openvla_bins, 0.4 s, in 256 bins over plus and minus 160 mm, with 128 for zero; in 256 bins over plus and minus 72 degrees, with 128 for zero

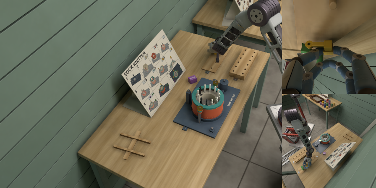R 467 -292 1989, 11 -12 99, -99 3 12, 15, tips 19 -16 145, 18 15 145, -18 5 144, -18 -4 144. Camera 1335, -10 -68 -72

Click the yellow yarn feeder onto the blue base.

101 152 80 113 126 136 0 128 128 128 128 128 128 128 128 128 128 128 128
